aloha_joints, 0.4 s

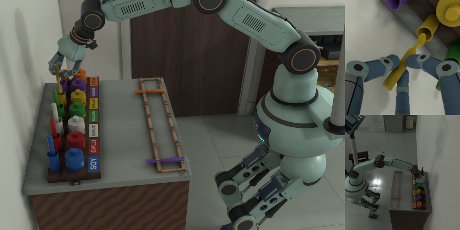R joints 6 43 54 -12 41 -97, 755 -113 164, 52 -20 -83, -7 96 -28, 11, tips 0 -13 146, 12 7 146, -12 7 146. Torso joints 224. Base. Camera 613 1049 776, -18 -80 -57, -98 19 4
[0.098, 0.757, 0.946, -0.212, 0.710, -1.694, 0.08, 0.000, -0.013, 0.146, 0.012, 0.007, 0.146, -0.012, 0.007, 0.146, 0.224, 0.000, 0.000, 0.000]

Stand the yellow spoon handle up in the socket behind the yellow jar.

[0.094, 0.764, 1.054, -0.270, 0.569, -1.624, 0.00, -0.001, -0.007, 0.143, 0.012, 0.007, 0.146, -0.005, -0.001, 0.141, 0.224, 0.000, 0.000, 0.000]
